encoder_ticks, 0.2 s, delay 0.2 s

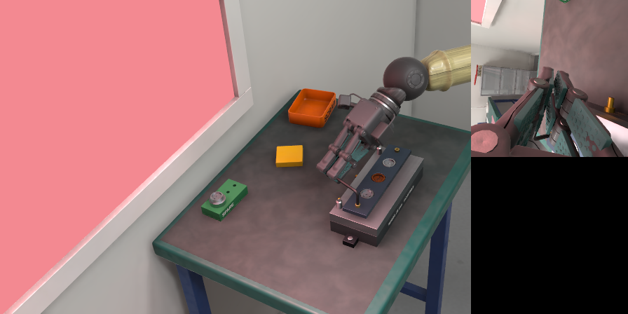R joints 96 42 91 105 123 37 -122, 759 69 909, 13 86 -49, -7 -48 -87, 4. Torso joints 402. Camera 119 808 1746, 61 -48 -62, -69 -71 -13
3138,2522,3079,3237,3445,2470,663,4,402

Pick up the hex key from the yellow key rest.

3150,2524,3075,3239,3439,2472,677,0,402
